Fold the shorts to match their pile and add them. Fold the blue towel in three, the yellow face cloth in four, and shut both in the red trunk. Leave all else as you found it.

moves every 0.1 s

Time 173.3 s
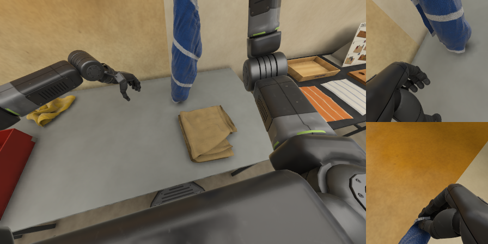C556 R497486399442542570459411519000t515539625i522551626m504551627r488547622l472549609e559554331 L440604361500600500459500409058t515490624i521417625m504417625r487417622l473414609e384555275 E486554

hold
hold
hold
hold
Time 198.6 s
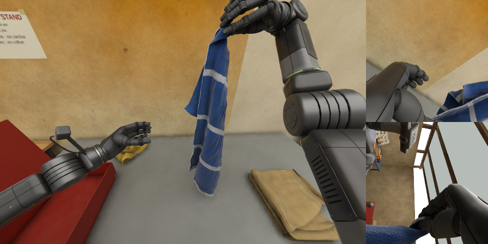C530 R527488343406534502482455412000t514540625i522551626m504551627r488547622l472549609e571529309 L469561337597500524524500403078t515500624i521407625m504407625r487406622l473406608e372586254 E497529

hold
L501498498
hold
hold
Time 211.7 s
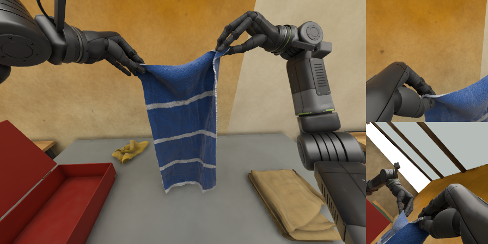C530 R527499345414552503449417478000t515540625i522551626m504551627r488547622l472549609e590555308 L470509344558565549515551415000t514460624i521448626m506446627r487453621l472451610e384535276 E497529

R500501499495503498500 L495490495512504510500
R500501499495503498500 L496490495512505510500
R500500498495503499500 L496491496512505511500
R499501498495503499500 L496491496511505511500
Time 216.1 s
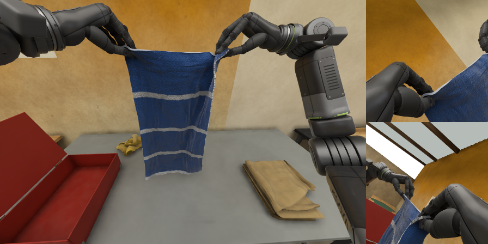C530 R526500344418557502443418502000t515540625i522551626m504551627r488547622l472549609e597556305 L466500340542558570470582451000t514459624i522448626m506446627r487453621l472451610e378537269 E497529

B437500500
B435500501
B434499501
B435499501
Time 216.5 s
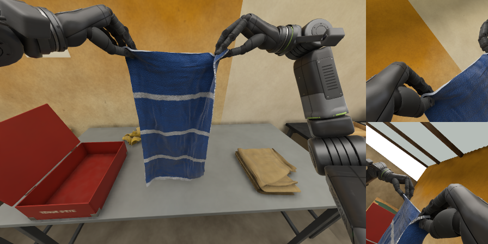C530 R526500345418557502443418502000t515540625i522551626m504551627r488547622l472549609e596556306 L466500341542558570470582450000t514459624i522448626m506446627r487453621l472451610e379537270 E497529

B438499500
B441500501
B447500501
L499499500 B454500501
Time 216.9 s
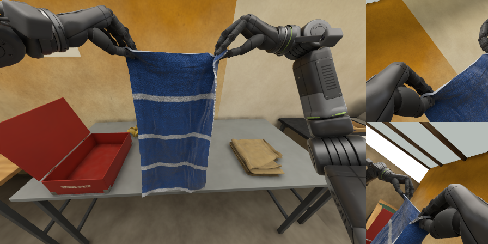C530 R526501346418557502443418502000t515540625i522551626m504551627r488547622l472549609e596556304 L466500342542558570470582450000t514459624i522448626m506446627r487453621l472451610e378537268 E497529

B464499500
B473499500
B484500500
hold
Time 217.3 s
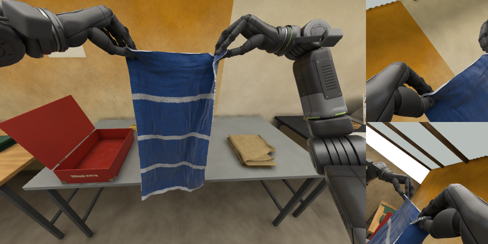C530 R526500346418557503443418502000t515540625i522551626m504551627r488547622l472549609e596556307 L466500342542557570470582451000t514459624i522448626m506446627r487453621l472451610e378537271 E497529

hold
hold
hold
hold
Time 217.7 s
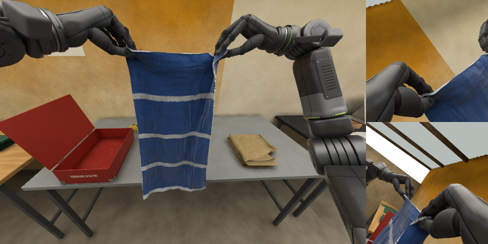C530 R526501345418557502443418502000t515540625i522551626m504551627r488547622l472549609e596556305 L466501342542558570470581450000t514459624i522448626m506446627r487453621l472451610e379537270 E497529

hold
hold
hold
hold
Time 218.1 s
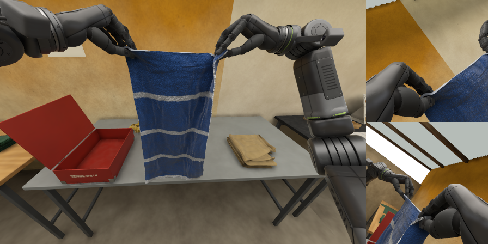C530 R526500345418557502443418502000t515540625i522551626m504551627r488547622l472549609e596556306 L466500341542558570470582451000t514459624i522448626m506446627r487453621l472451610e378537271 E497529

hold
hold
hold
E501507
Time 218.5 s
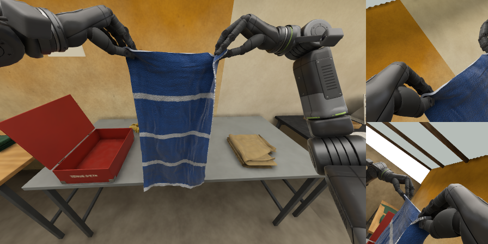C530 R526501345418557502443418502000t515540625i522551626m504551627r488547622l472549609e596556306 L466500341542558570470582450000t514459624i522448626m506446627r487453621l472451610e379537270 E497529

E504529
E507558
E510580
E510582
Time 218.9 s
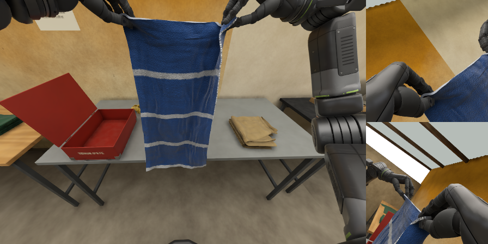C541 R529497346418557504443418503000t515540625i522551626m504551627r488547622l472549609e598552305 L469496344544558569469582451000t514459624i522448626m506446627r487453621l472451610e380533275 E498539

E508561
hold
hold
hold
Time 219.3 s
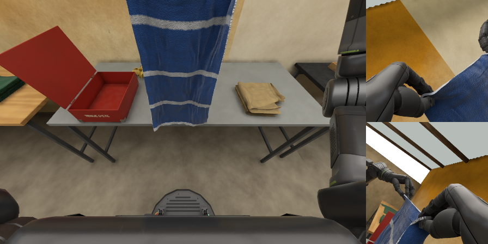C553 R532493348418557506443418505000t515540625i522551626m504551627r488547622l472549609e600548305 L472492347546558568468582452000t514459624i522448626m506446627r487453621l472451610e381529280 E500551

hold
hold
hold
hold
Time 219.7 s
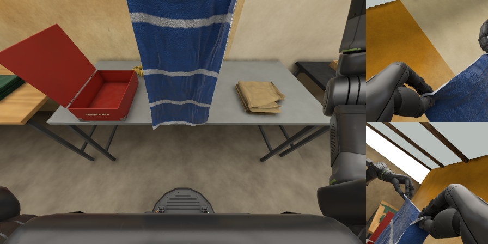C553 R532492348418557506443418505000t515540625i522551626m504551627r488547622l472549609e600548305 L472492347546558568468582452000t514459624i522448626m506446627r487453621l472451610e381529280 E500552

hold
hold
R500509499500500499500 L500509499499500501500
R500521499501499497500 L500521499498499502500
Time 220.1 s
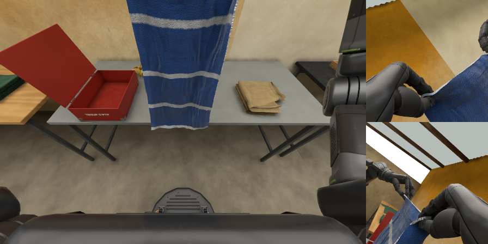C553 R532494348418557506443418505000t515540625i522551626m504551627r488547622l472549609e600548305 L472493347545558567468581452000t514459624i522448626m506446627r487453621l472451610e381529280 E500552

R501532499501499495500 L501532500496499502500
R501537499502498494500 L501538500496498502500
R501540499502498494500 L501541499496498503500
R501541499502498494500e508521492 L501541499495499503500
